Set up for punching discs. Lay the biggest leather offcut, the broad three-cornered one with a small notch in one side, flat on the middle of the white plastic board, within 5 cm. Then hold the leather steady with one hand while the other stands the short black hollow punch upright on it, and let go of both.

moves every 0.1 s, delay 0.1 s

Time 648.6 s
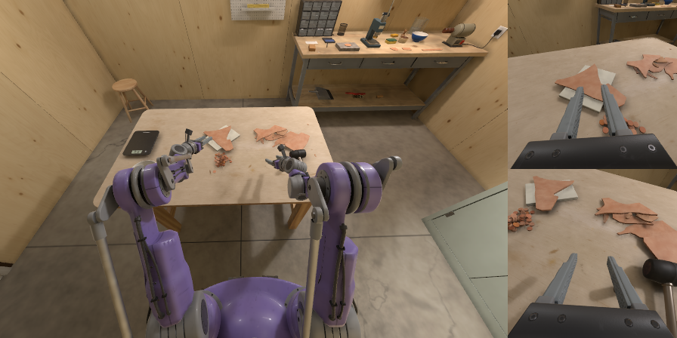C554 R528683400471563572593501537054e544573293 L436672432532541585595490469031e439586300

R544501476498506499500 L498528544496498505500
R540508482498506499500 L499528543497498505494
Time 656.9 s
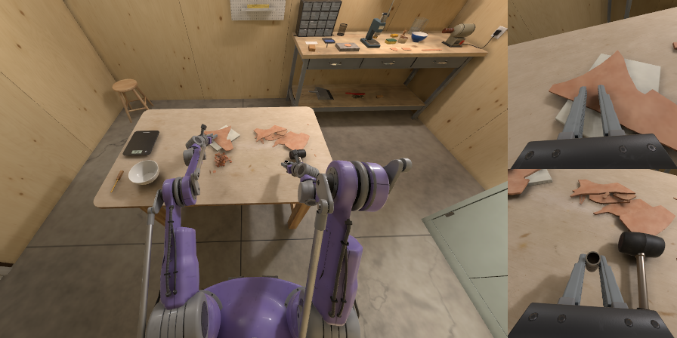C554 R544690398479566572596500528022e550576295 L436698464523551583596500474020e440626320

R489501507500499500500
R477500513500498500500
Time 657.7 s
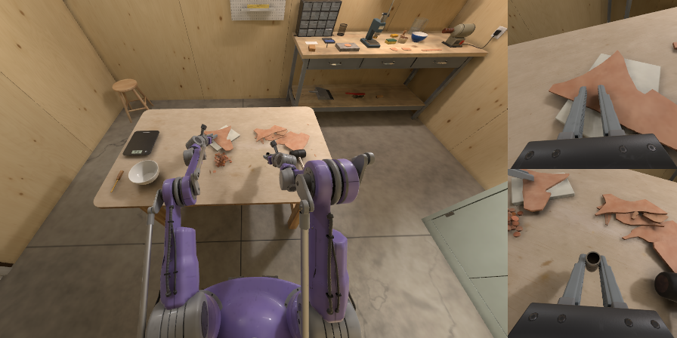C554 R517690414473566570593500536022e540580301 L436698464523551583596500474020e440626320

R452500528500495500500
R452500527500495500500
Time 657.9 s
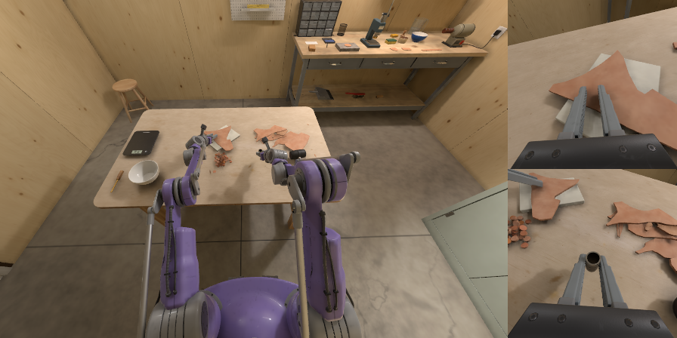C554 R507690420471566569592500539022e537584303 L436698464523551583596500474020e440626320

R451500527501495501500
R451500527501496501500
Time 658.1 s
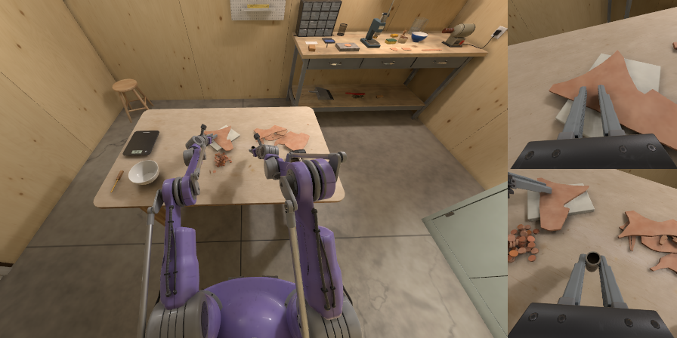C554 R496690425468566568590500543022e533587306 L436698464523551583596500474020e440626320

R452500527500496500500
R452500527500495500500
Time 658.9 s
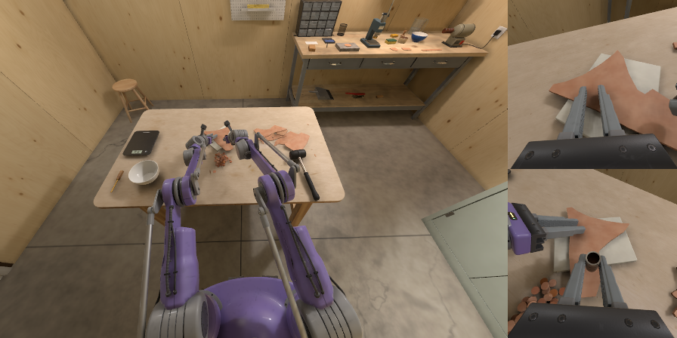C554 R456690448459566563584500555022e517615316 L436698464523551583596500474020e440626319

R483510510500499500500
R490515506500499500500
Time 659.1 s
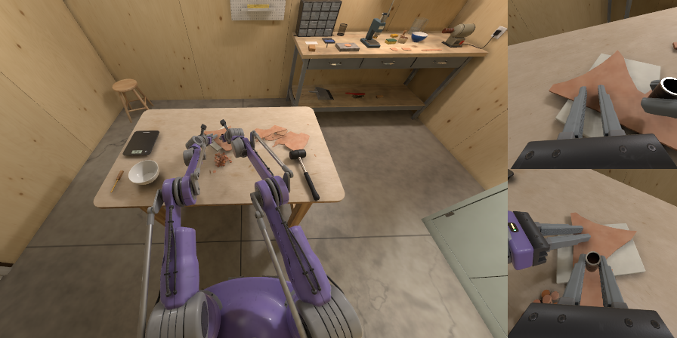C554 R451691451458566562583500556022e514625317 L436698464523551583596500474020e440626319

R496514503
R499509502
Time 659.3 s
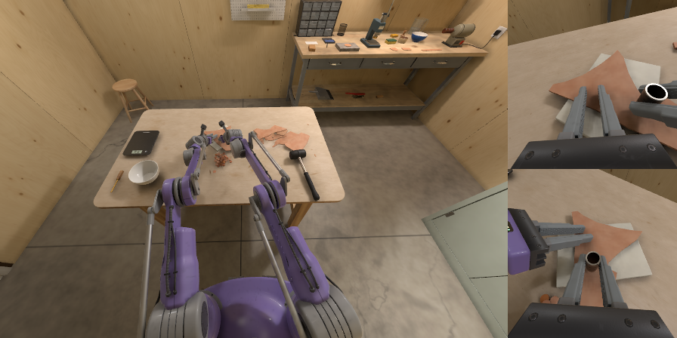C554 R449694452458566562583500556022e513633318 L436698464523551583596500474020e440626320

R500505501
hold
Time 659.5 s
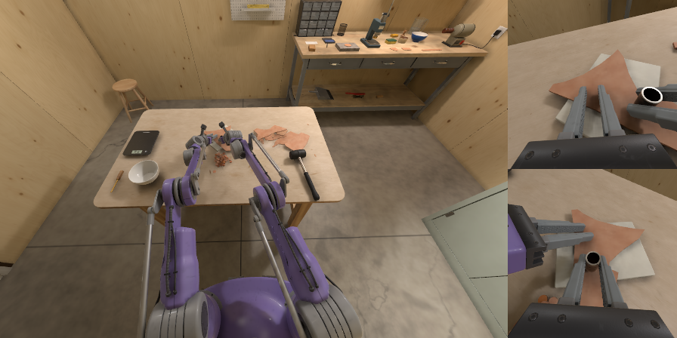C554 R449695452458566562583500556022e513635318 L436698464523551583596500474020e440626320

hold
hold
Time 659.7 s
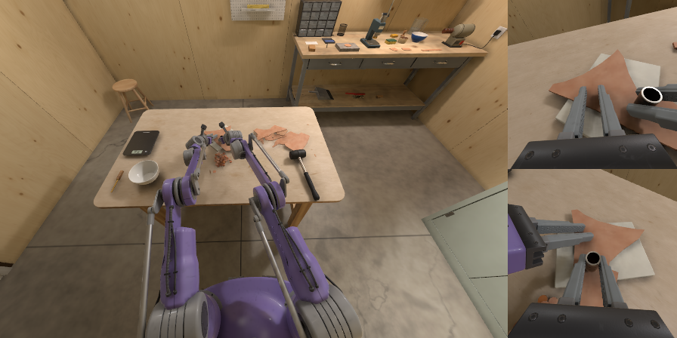C554 R449695452458566562583500556022e513635318 L436698464523551583596500474020e440626320

R500504501499500500524
hold
hold
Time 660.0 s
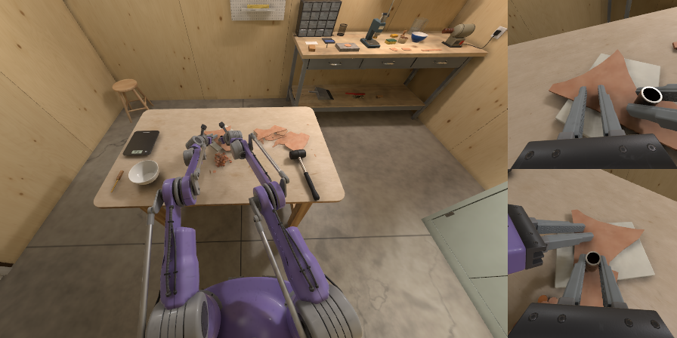C554 R449695452457566562583500556022e513635318 L436698464523551583596500474020e440626320

R500502501
hold
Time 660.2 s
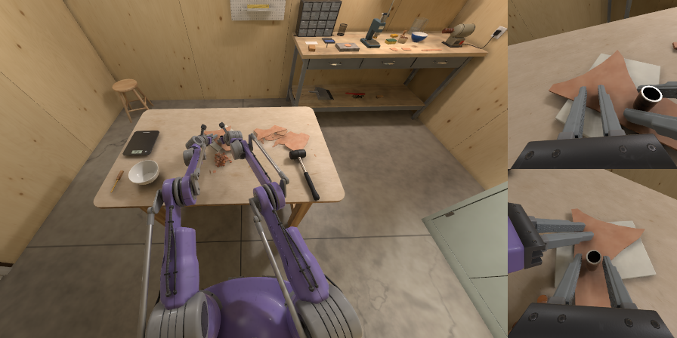C554 R449696452457566562583500556044e513636318 L436698464523551583596500474020e440626320

hold
R501500500
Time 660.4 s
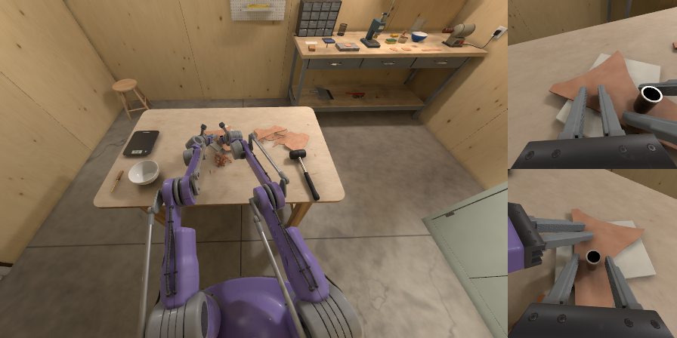C554 R449696452457566562583500556046e513636318 L436698464523551583596500474020e440626320

R504494496
R507487490 L500502500
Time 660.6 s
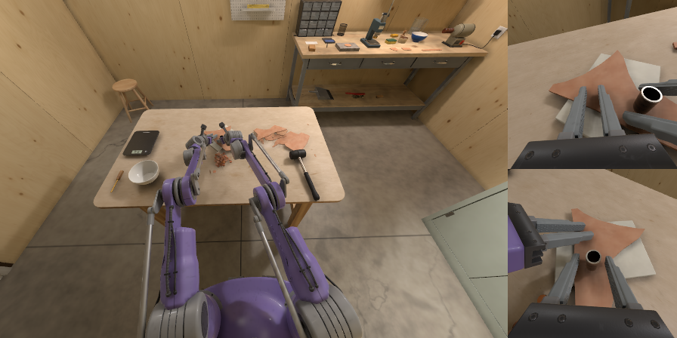C554 R449696452457566562583500556046e513635318 L436698464523551583596500474020e440626320

R510481486 L499493496
R512478484500500500508 L496483491499500500513
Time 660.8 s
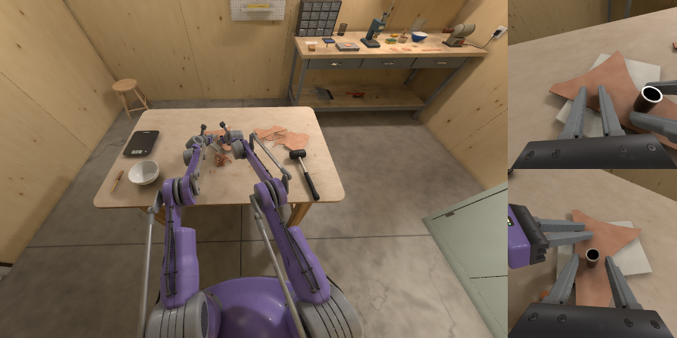C554 R451693450457566562583500556046e514626317 L436698464523551583596500474020e440626319

R515475484 L492476484499499500500
R517473485500500500519 L487475477500497500531
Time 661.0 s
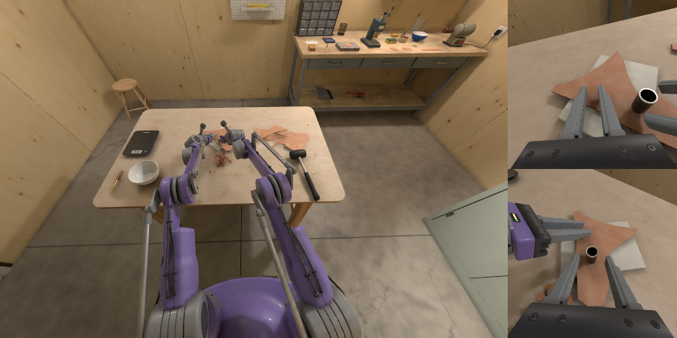C554 R454688446457566562583500556046e516616315 L435694462523551583596500474022e440621318

R521469486 L482472471500496500500
R523466486500500500510 L479469466500496500525
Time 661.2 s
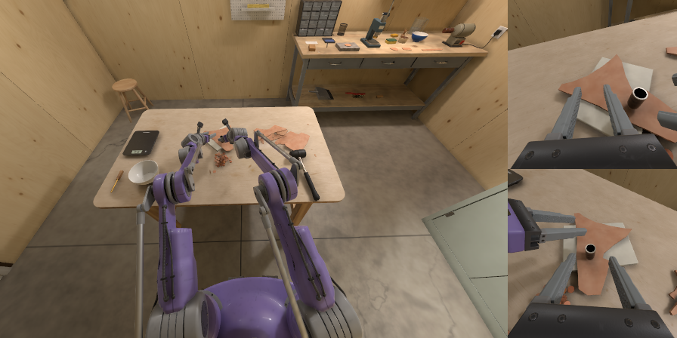C554 R457682443457566562583500556065e518607313 L433689457521551583597500476047e439612316

R523466486 L478468465500496500500
R521469487500500500505 L479470467499496500514
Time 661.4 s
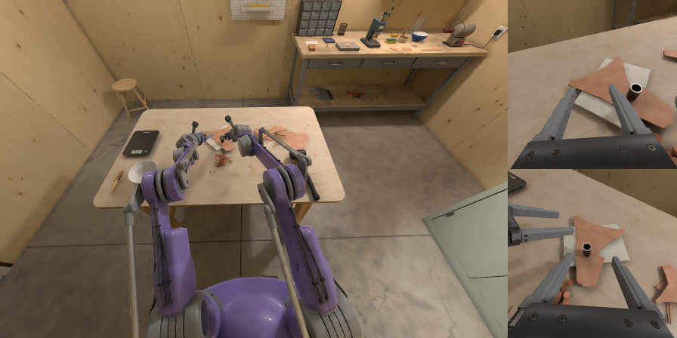C554 R462675440457565562583500556075e521598309 L428682450518551584598500479066e439602311

R517477490 L484477474499497500500
R512485494 L489485482500498500500
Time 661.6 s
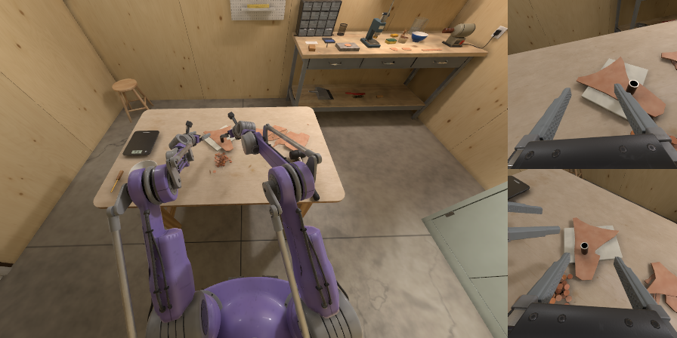C554 R467668437457565563583500556080e524591306 L423675443516552584598500482080e438593306

R505493498 L494493492
hold
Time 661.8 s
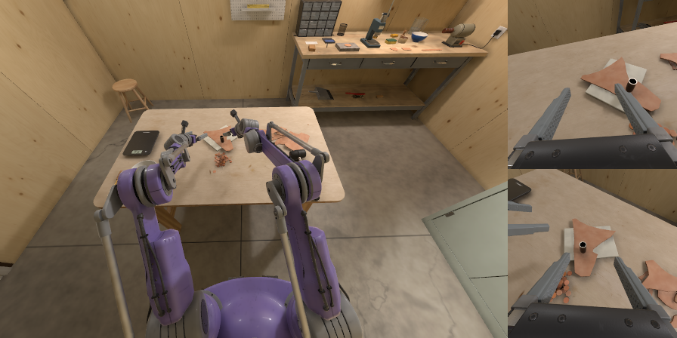C554 R470664435457565563583500556080e525588304 L421671439514552584599500483080e437589303

L500501500
hold
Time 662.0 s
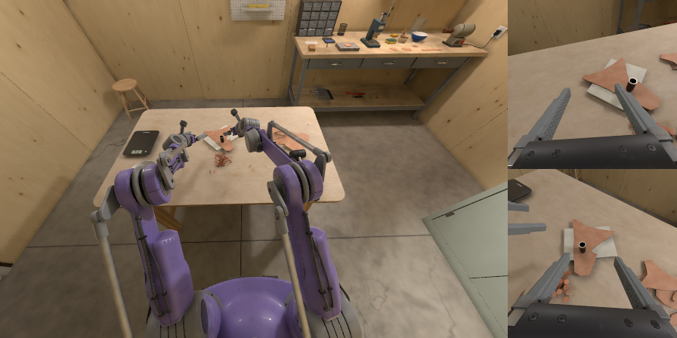C554 R470664435457565562583500556080e525587304 L420671438514552584599500483080e437588302

R500500499
hold
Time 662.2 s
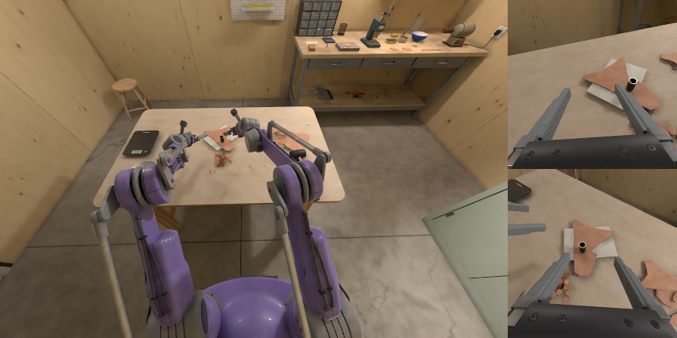C554 R470664435457565562583500556080e525588304 L420671438514552584599500483080e437588302

hold
hold
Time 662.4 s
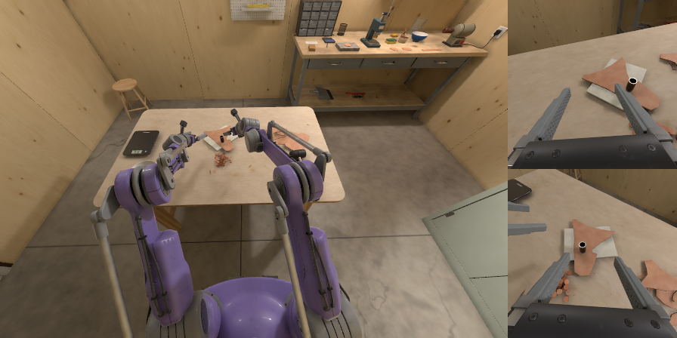C554 R470664435457565562583500556080e525587304 L420671438514552584599500483080e437588302

hold
hold
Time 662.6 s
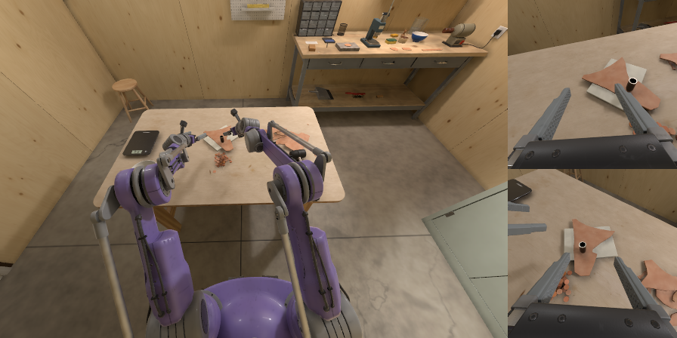C554 R470664435457565562583500556080e525587303 L420671438514552584599500483080e437588302

hold
hold
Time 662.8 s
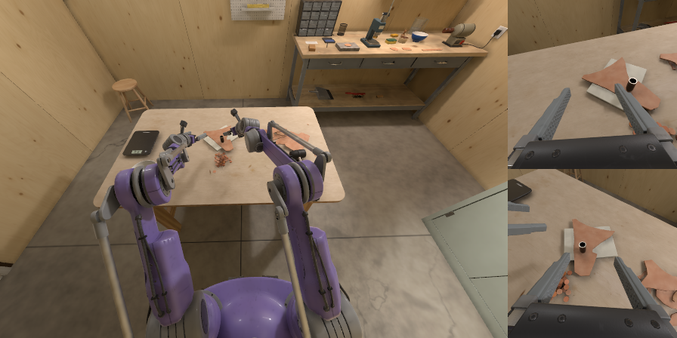C554 R470664435457565562583500556080e525587304 L420671438514552584599500483080e437588302

hold
hold
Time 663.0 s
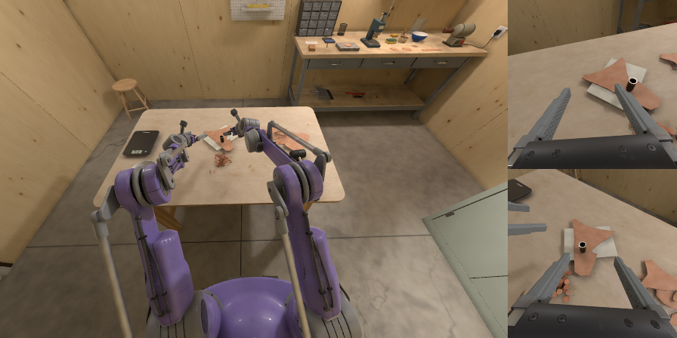C554 R470664435457565562583500556080e525587303 L420671438514552584599500483080e437588302

done
